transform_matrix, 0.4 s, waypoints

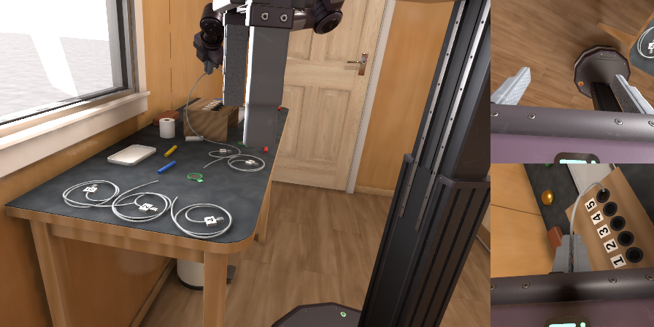R 394 -535 225, 0 -70 -72, -62 56 -54, 3. L 431 314 294, 0 0 -100, 0 -100 0, 110. Base. Camera 481 574 353, -19 -90 -38, -98 18 7
right matrix: -0.781 -0.625 -0.005 0.394 -0.445 0.562 -0.698 -0.535 0.439 -0.543 -0.716 0.225; gripper: 0.003
left matrix: 1.000 0.000 -0.002 0.431 0.000 -1.000 -0.001 0.314 -0.002 0.001 -1.000 0.294; gripper: 0.110
base: 0.000 0.000 0.000

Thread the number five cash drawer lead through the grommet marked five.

right matrix: -0.780 -0.626 -0.003 0.394 -0.446 0.560 -0.698 -0.536 0.438 -0.543 -0.716 0.223; gripper: 0.000
left matrix: 1.000 0.000 -0.001 0.431 0.000 -1.000 -0.001 0.314 -0.001 0.001 -1.000 0.294
